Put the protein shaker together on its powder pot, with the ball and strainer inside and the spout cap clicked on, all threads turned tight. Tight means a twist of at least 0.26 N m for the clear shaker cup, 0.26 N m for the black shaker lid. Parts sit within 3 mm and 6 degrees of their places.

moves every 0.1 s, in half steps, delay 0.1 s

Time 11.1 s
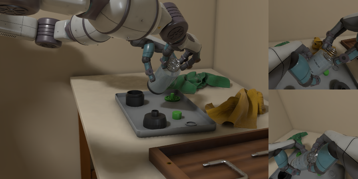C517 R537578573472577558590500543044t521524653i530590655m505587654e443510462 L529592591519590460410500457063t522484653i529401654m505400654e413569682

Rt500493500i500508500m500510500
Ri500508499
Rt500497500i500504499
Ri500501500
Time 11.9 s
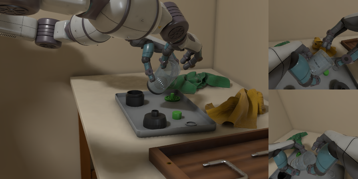C517 R538577573472577558590500543058t521519653i530598655m506597655e443510462 L528592591520589459411500455063t522484653i529401654m505400655e413570682

R511466528490478495500 L474508498482470489500
R510468568484464490500 L470510497479464486500e478554503
R507474592481458487500e558484586 L470512497478462484500e478556497
R505482597480458485500e557490591 L470512497479462482500e480556490
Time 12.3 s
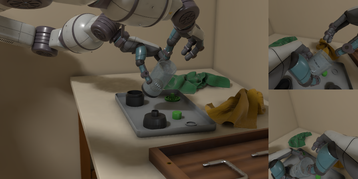C517 R540571579466582546581500559058t521519653i530597655m506597655e448507469 L524593590537581454422500437063t522484653i529401654m505400655e410579683

R502492594482458483500 L468514494483462480500e479558482
R500506589483456480500 L468512492485462480500e483558474
R498526583485454480500e546516588 L470510491485462480500e485554467
R499552574487454479500e543538579 L472514490487462479500e486550463
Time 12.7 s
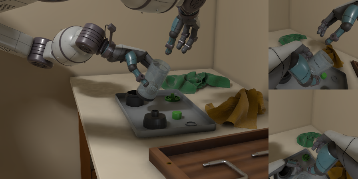C517 R540570597467591524559500581058t521519653i530597655m506597655e459505489 L518595589560568458442500418063t522484653i529401654m505400655e405591680

R501570567489454478500e539542574 L473512490488464477500e488546458
R498582566490454476500 L473514488490464476500e491544454
R496584564491452473500 L473514490491464478500e494540451
R495582567495452472500 L473512488492464477500e497532446
